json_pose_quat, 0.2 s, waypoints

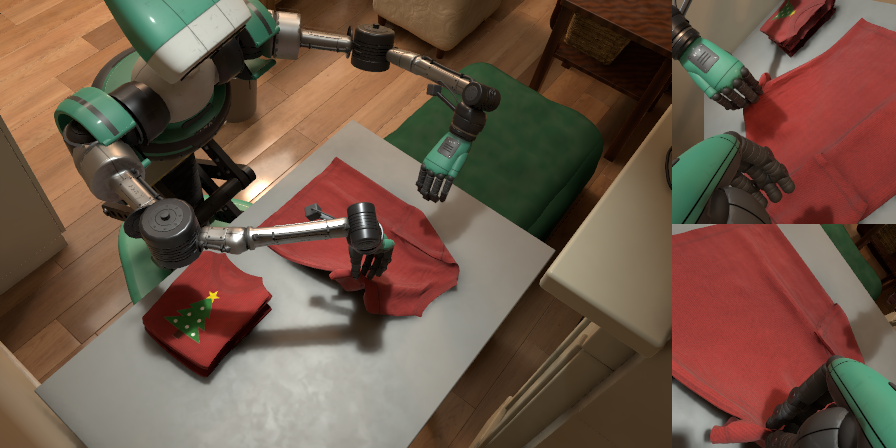R 619 -47 870, 11 -30 -95, -20 93 -32, 0, tips 16 39 125, 22 53 126, 4 51 126, -13 47 122, -27 49 109. L 630 212 904, 7 -1 -100, 9 100 0, 28, tips 15 -26 124, 21 -68 125, 4 -68 125, -12 -68 122, -28 -70 109. Base. Camera 912 -602 1952, -30 47 -83, 80 60 5
{"right": {"position": [0.619, -0.047, 0.870], "rotation": [0.040, -0.108, 0.980, -0.159], "gripper": 0.000, "thumb": [0.016, 0.039, 0.125], "index": [0.022, 0.053, 0.126], "middle": [0.004, 0.051, 0.126], "ring": [-0.013, 0.047, 0.122], "little": [-0.027, 0.049, 0.109]}, "left": {"position": [0.630, 0.212, 0.904], "rotation": [0.037, 0.043, 0.998, -0.002], "gripper": 0.028, "thumb": [0.015, -0.026, 0.124], "index": [0.021, -0.068, 0.125], "middle": [0.004, -0.068, 0.125], "ring": [-0.012, -0.068, 0.122], "little": [-0.028, -0.070, 0.109]}, "base": [0.000, 0.000, 0.000]}

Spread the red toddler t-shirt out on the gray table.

{"right": {"position": [0.618, -0.043, 0.879], "rotation": [0.046, -0.104, 0.972, -0.204], "thumb": [0.020, 0.079, 0.104], "index": [0.019, 0.030, 0.116], "middle": [0.005, 0.041, 0.120], "ring": [-0.012, 0.048, 0.122]}, "left": {"position": [0.631, 0.212, 0.904], "thumb": [0.015, -0.025, 0.124], "ring": [-0.013, -0.068, 0.122]}}
